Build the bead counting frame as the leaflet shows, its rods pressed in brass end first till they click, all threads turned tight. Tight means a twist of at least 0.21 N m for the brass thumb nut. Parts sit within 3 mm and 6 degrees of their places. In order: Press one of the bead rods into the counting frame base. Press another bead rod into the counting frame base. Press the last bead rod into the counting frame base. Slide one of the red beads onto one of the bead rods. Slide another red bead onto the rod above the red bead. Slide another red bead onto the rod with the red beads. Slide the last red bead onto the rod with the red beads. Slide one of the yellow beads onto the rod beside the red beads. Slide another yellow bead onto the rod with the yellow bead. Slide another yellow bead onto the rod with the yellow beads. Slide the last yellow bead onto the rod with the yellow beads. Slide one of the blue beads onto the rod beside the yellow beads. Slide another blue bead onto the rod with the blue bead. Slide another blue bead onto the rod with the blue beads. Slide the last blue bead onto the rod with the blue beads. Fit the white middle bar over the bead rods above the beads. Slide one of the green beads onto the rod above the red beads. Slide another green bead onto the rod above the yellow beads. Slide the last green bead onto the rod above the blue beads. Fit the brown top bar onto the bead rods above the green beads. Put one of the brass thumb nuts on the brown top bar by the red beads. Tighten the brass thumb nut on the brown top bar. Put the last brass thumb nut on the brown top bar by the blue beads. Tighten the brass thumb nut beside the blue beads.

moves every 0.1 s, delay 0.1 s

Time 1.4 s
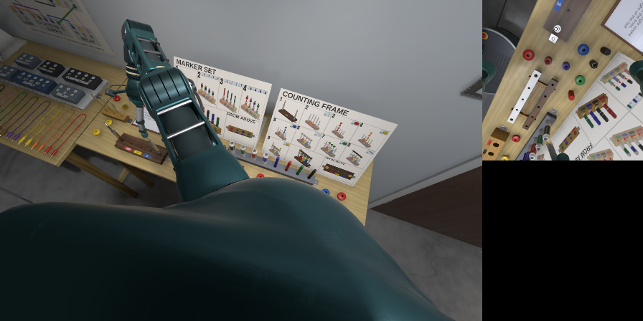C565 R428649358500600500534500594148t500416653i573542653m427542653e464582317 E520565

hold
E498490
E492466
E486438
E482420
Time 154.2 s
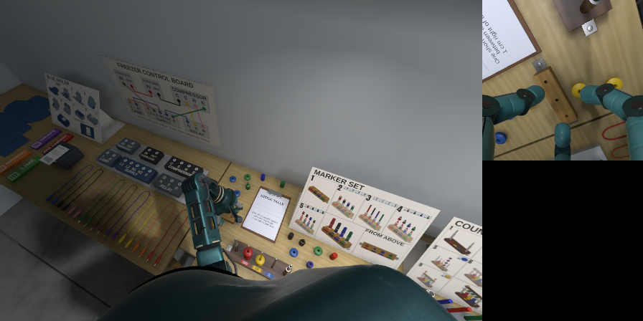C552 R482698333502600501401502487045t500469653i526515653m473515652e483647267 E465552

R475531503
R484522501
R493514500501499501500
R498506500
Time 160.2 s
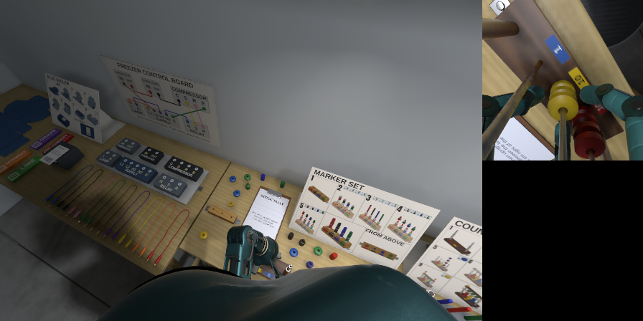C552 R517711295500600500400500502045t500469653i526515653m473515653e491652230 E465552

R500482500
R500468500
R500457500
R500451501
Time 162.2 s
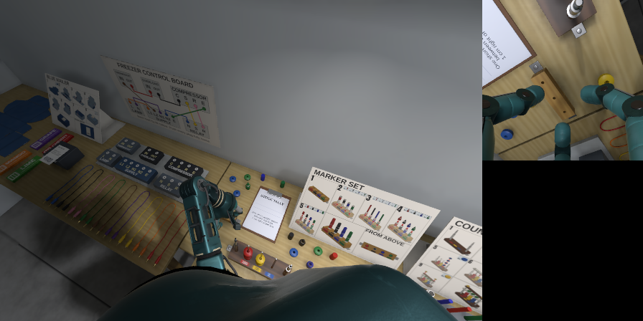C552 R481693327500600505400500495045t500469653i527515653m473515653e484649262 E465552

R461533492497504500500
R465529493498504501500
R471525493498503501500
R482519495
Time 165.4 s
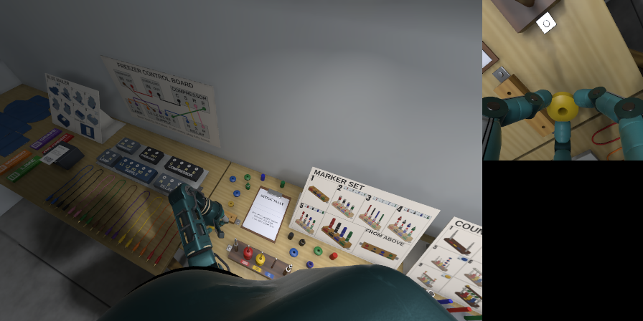C552 R476701326499600501400499501028t500478652i519511652m480511652e482648264 E465552

R541467507501498499500
R541468505502498499500
R542469500502499499500
R542473490502499499500
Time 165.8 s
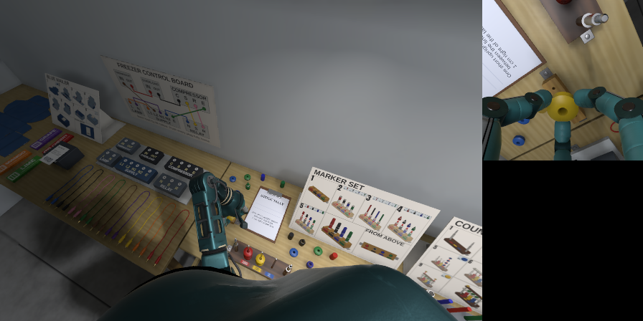C552 R492689328499600503400499499028t500478652i519511652m480511652e486648264 E465552

R540478478
R537483468
R533487462500501499500
R527493457499502499500
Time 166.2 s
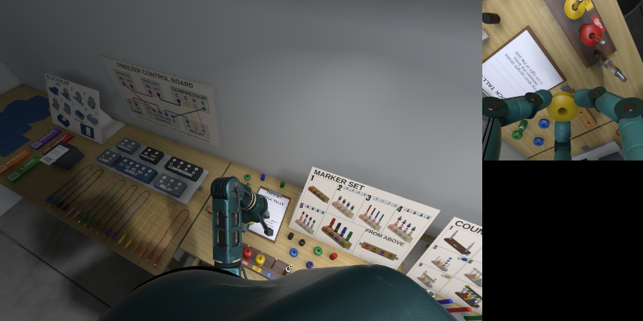C552 R509680318500600505400500498028t500478652i519511652m480511652e491650257 E465552

R521497455498503499500
R513502458496504500500
R506506465496505500500
R502510479497503500500
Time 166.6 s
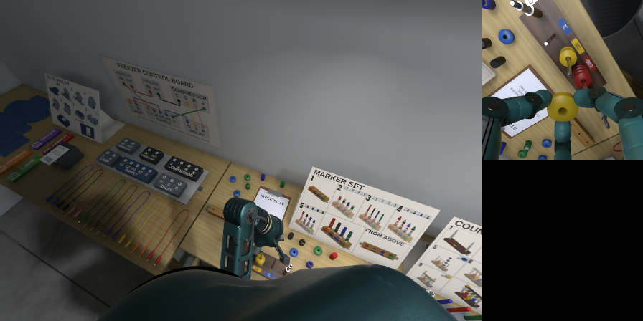C552 R517680298500600501400500504028t500478652i519511652m480511652e492652240 E465552

R501511492
R500508499
hold
hold
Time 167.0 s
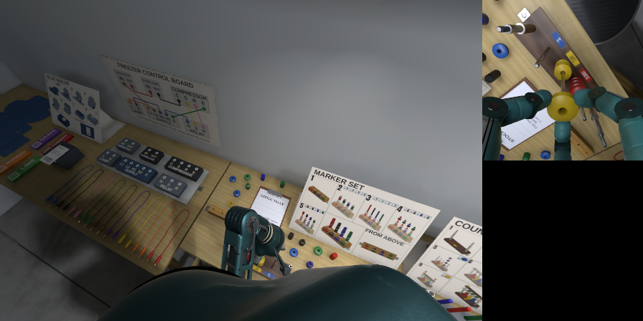C552 R517683296500600500400500505028t500478652i519511652m480511652e492652237 E465552

hold
R500505500
R500512499
R500517499
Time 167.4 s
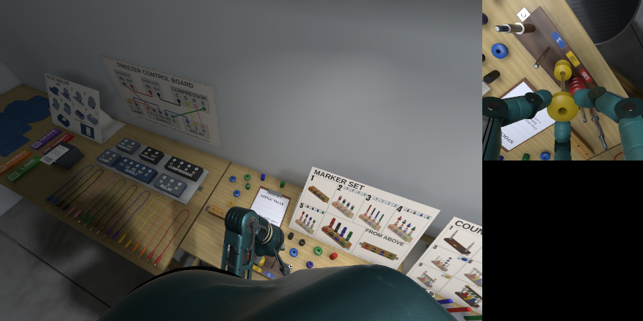C552 R517684296500600500400500505028t500478652i519511652m480511652e492652237 E465552

R500520500
R500528501
R500535500t500506498i491494496m508494497
R500535500t500502499i497498499m503498499
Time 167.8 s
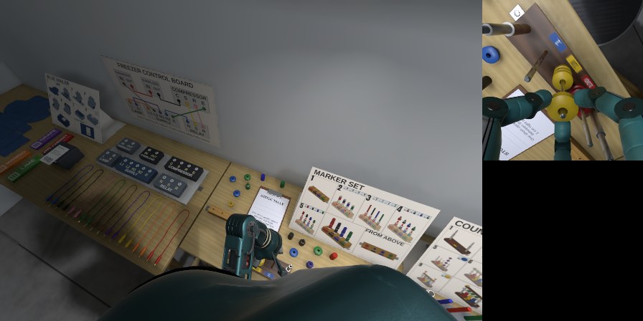C552 R517695296500600500400500505028t500478652i519511652m480511652e491652233 E465552

R500530500t500499500i501500500m499500500
R500521500t500499500i501501500
R500512500t500498500i501501500m499501500
R500505500t500498500i502501500m498501500
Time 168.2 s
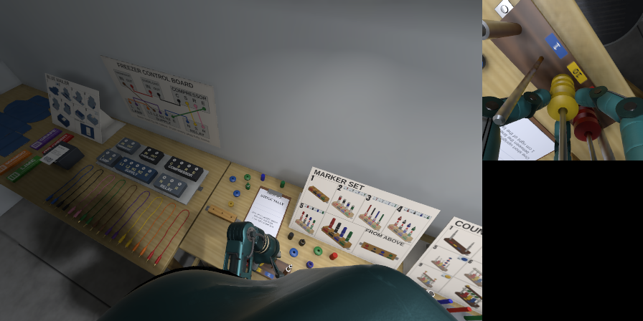C552 R517707296500600500400500505032t500477652i521512653m479512652e491652231 E465552

Rt500494500i505503500m495503500
Rt500494500
hold
hold
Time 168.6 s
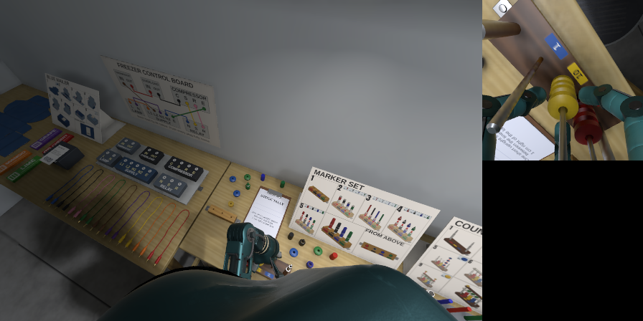C552 R517707296500600500400500505044t500470652i526515653m474515652e491652231 E465552

hold
R500492500t500499500i501501500
R500481500m499500500
R500465500
R500453500
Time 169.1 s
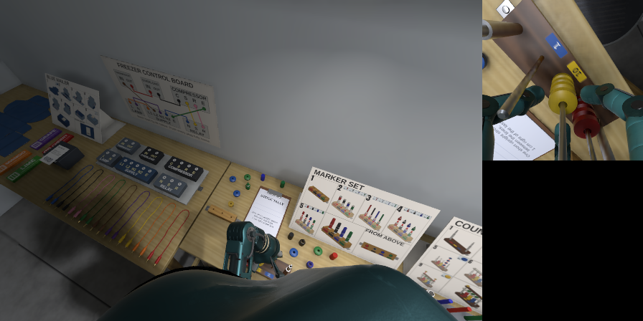C552 R517702295500600500400500505045t500469652i527516653m473515652e491652232 E465552

R500451500
R501455501
R506465504499499500500
R513477510499496500500
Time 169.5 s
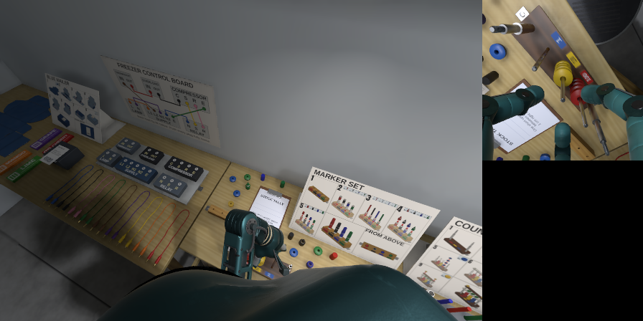C552 R517684296500600501400500505046t500469652i527516653m473516652e491652236 E465552

R527489519499491500500
R539499527499488500500
R544511527500486500500
R544522524501485499500
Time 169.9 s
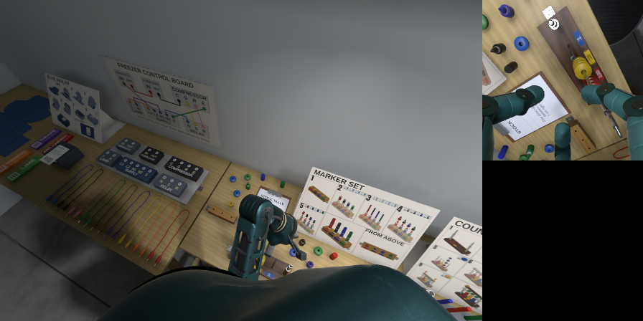C552 R528678303500600499400500494046t500469652i527516653m473516652e494652247 E465552

R540532517501485499500
R536539510502486499500
R531544499503486499500
R525547490503487498500
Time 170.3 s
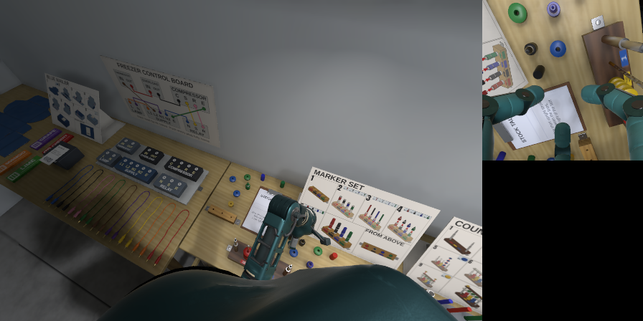C552 R545690311499600500404499472046t500469652i527516653m473516652e498651251 E465552

R514544482503489498500
R504538479503492498500
R498528484503495498500
R497518491
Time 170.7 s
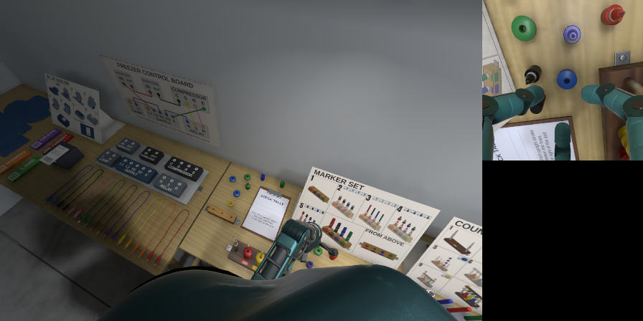C552 R553708304501600503410502457046t500469652i527516653m473516652e495652243 E465552

R498509496501499500500
hold
hold
hold
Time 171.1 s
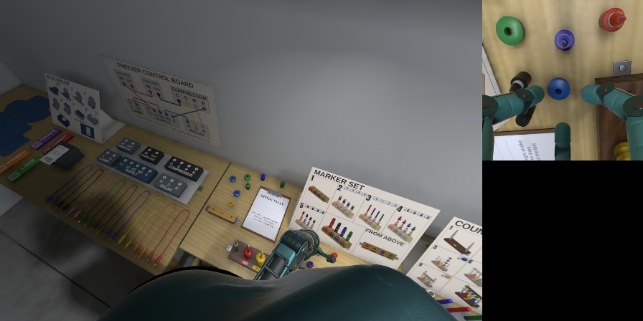C552 R552713302501600505411503455046t500469652i527516653m473516652e494652241 E465552

R500500500500497499500
R500501501500493499500
R499501502499489499500
R499502502499486498500
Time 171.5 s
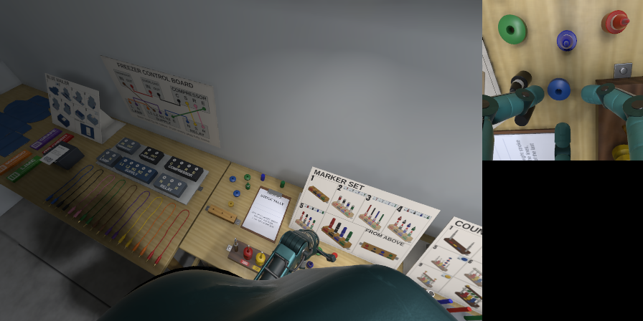C552 R552713302502600505413504450046t500469652i527516653m473516652e493652241 E465552

R499503501499485498500
R498503501499487499500
R498501502500493499500
hold
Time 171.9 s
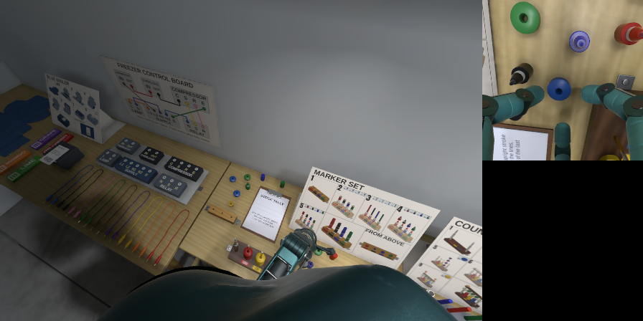C552 R551715303503600503426505433046t500469652i527516653m473516652e493652240 E465552

hold
hold
R500500500500502501500t500494500i505503500m495503500
R501499500499505501500t500493500i506503500m494504500
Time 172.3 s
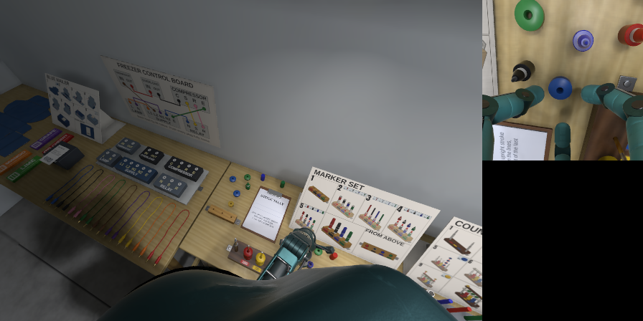C552 R551714303503600504426505433048t500467652i528516653m472516652e493652240 E465552

R503498500499509501500
R504498500499512501500
R504498500499515502500
R504498500499516502500
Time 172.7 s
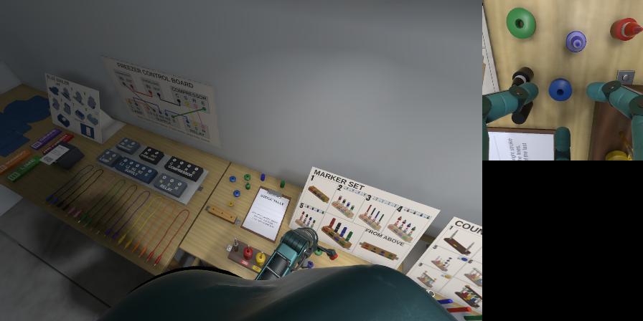C552 R553714303502600502417503444059t500462652i533519653m467519652e494652241 E465552

R503498500499514501500
R502498500499511501500
R502499500499508501500
R501499500499505501500
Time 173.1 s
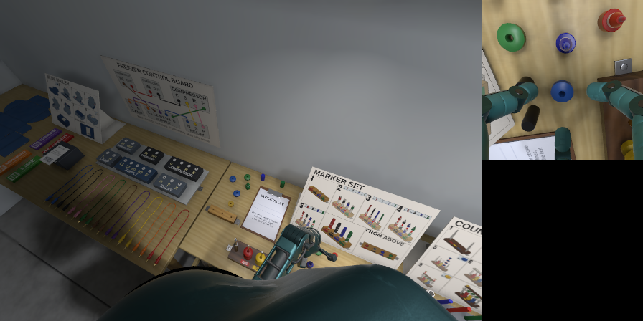C552 R554713303500600500407500462060t500462652i533519653m467519652e496652245 E465552

R501499500
hold
hold
hold
R499507500
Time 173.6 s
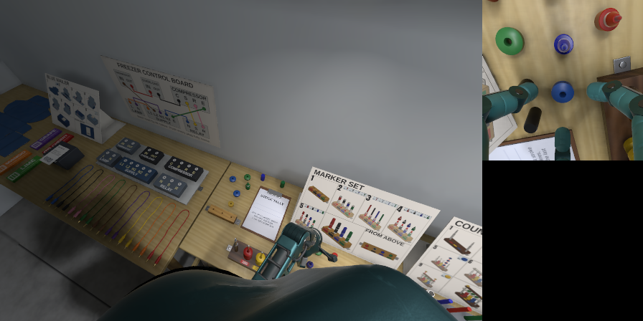C552 R554713303500600500407500464060t500462652i533519653m467519652e497652245 E465552

R499516500
R499523500
R500525500
R500521500
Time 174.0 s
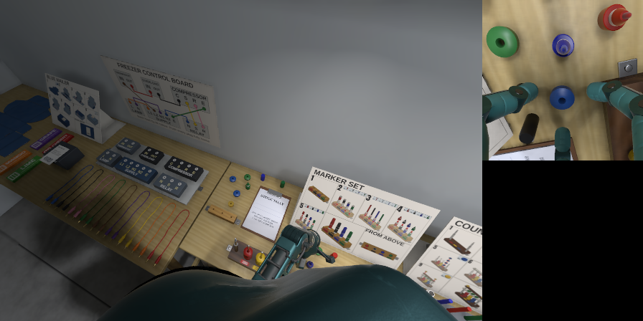C552 R554719303499600500407499464060t500462652i533519653m467519652e497652246 E465552

R501514499
R505506496
R508502493
R509500492
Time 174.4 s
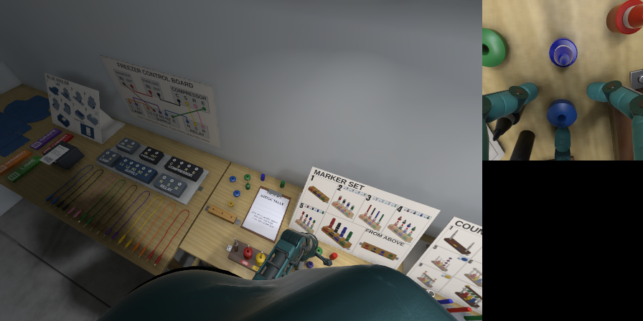C552 R555725302499600500407499464060t500462652i533519653m467519652e498652246 E465552

R508499493
R504493497
R500487500
R498480501
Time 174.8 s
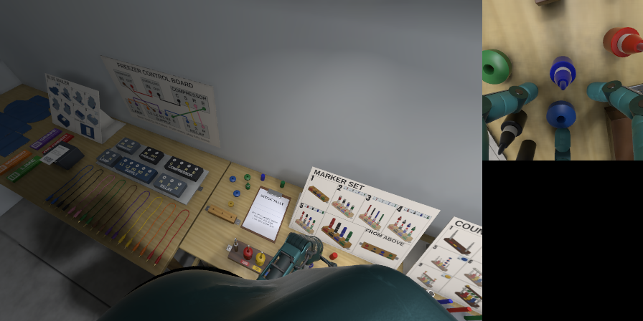C552 R558724300500600500407500464060t500462652i533519653m467519652e498652246 E465552

R499475501
R500479500
R500487499
R500494499
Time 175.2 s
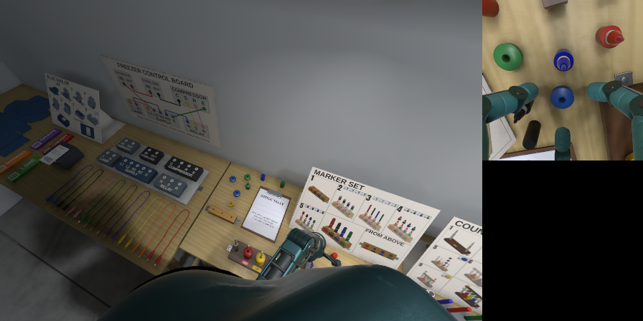C552 R558715300500600500407500464060t500462652i533519653m467519652e497652245 E465552

hold
hold
Rt500503500i497498499m502499500
Rt500505500i495497499m504498500
Ri495497500m504498500
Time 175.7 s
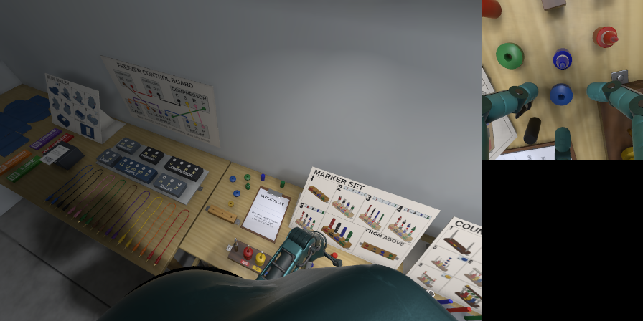C552 R557714300500600500407500464059t500462652i532519653m467519652e497652245 E465552

Rt500505500i496498500m504498500
Rt500502500
Rt500505499i494496498m507496498
Rt500501500i499499500m501499500
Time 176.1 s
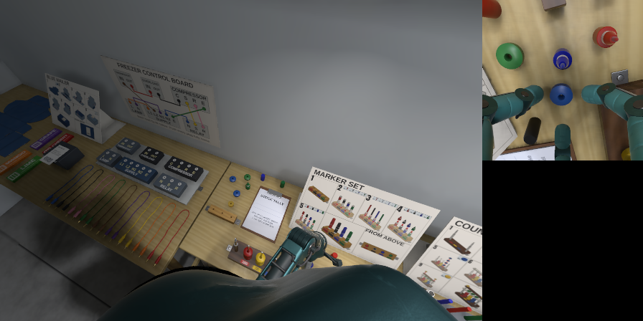C552 R557714300500600500407500464047t500468652i527516652m472516652e497652245 E465552

Rt500504499i495497499m505497499
Rt500499501i502501501m499501501
hold
hold
R497506504t500499500
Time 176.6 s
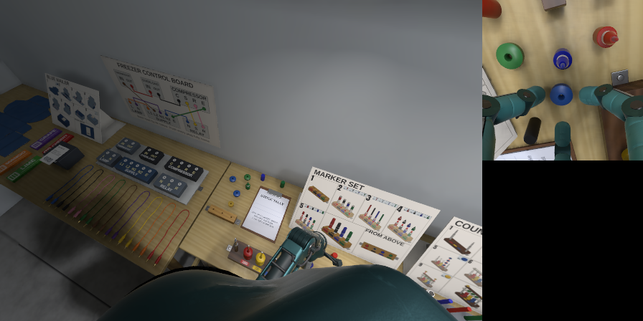C552 R557714300500600500407500464043t500470653i526515652m474515652e497652245 E465552

R494513507
R494520506500500499500
R496525503
R499522501
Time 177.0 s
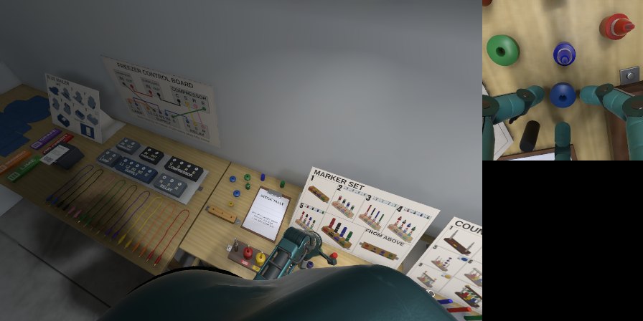C552 R555720302500600500407500464044t500469653i526515652m474515652e497652246 E465552

R500514500t500503500i498499500m502499500
R500507500t500509500i493496500m507496500
Rt500510500i492496500m508496500
Rt500504498i495497498m505497498
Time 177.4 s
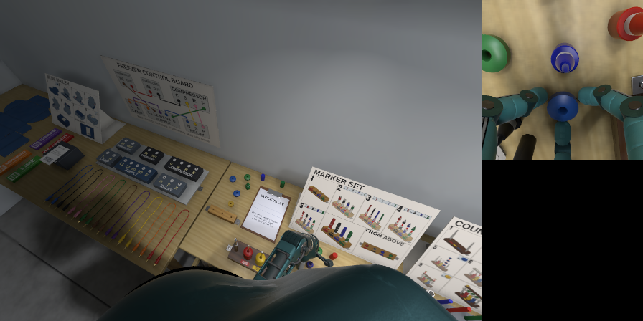C552 R555726302500600500407500464032t500477653i521512653m479512653e498652247 E465552

Rt500506497i491495496m510494496
Rt500509496i487493494m513492494
Rm512493495
R500498500
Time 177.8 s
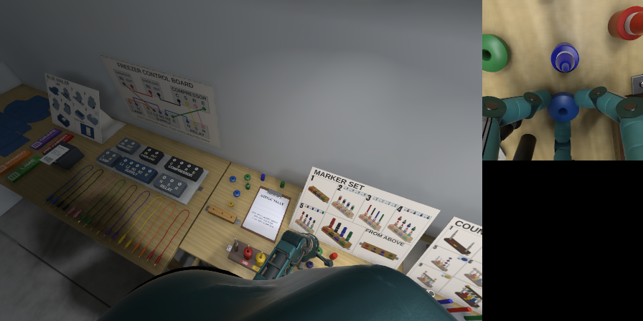C552 R555726302500600500407500464028t500478652i519511652m481511652e498652247 E465552

R500491500
R500483500
R502471501500501500500i489493495
R503462503499503501500
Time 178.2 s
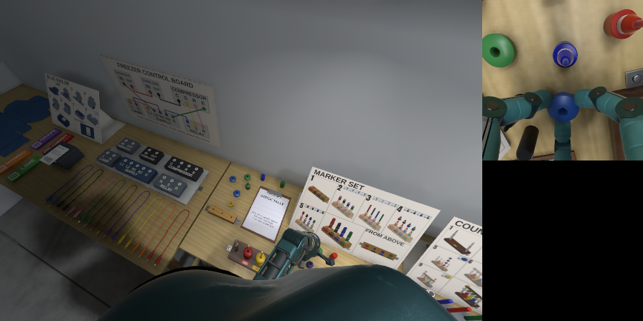C552 R555721302500600500407500464028t500478652i519511652m481511652e498652246 E465552

R501455509498505501500
R497451513498507500500
R489450511499509500500
R480451505500510500500
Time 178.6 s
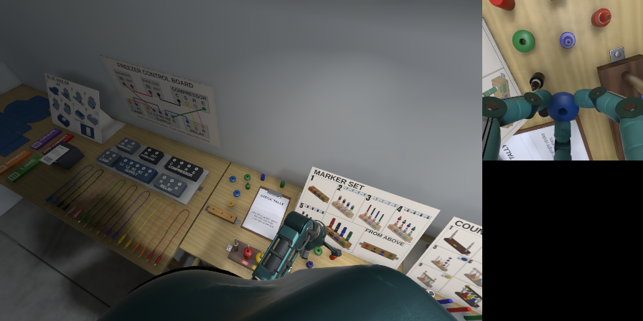C552 R555701306500600499404500472028t500478652i519511652m481511652e499651249 E465552

R472454496500511500500
R467460487500512501500
R464471478500512501500
R463483471500511500500
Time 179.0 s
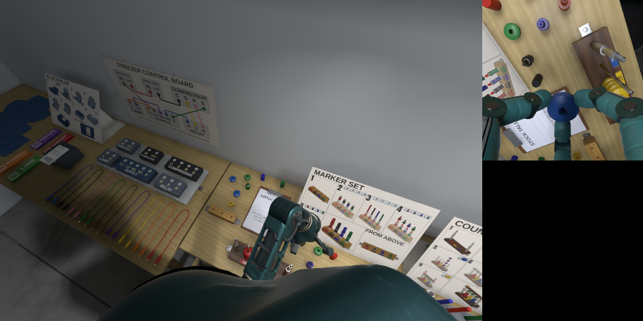C552 R543682303501600500401501489028t500478652i519511652m481511652e497651249 E465552

R466495470500509500500
R472504473500507501500
R483509482
R493511492499502501500
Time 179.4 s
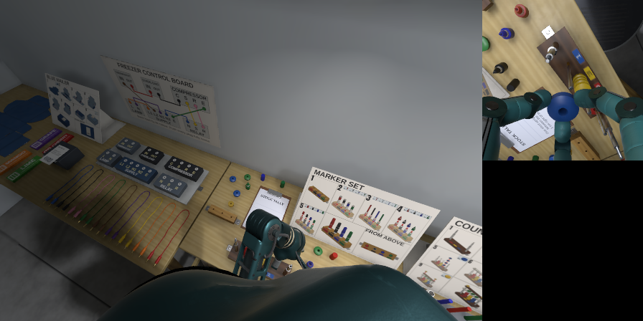C552 R529681291501600500400501501028t500478652i519511652m481511652e491652235 E465552

R498507499
R500503500
R500501500
Ri490493495m511492495
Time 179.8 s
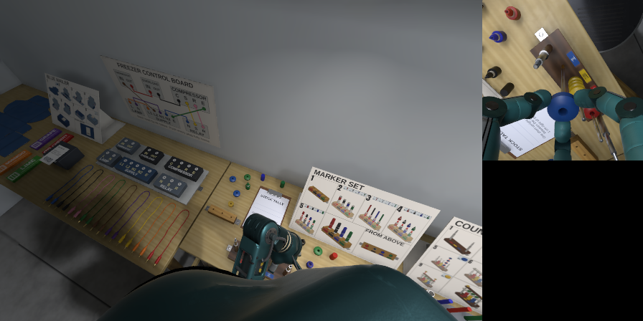C552 R528683290500600500400500502028t500478652i519511652m481511652e490652234 E465552

Ri490493495m511492495
R500506499i490492495m511492495
R501514499i490492495m511492495
R501521500i490492495m511492495
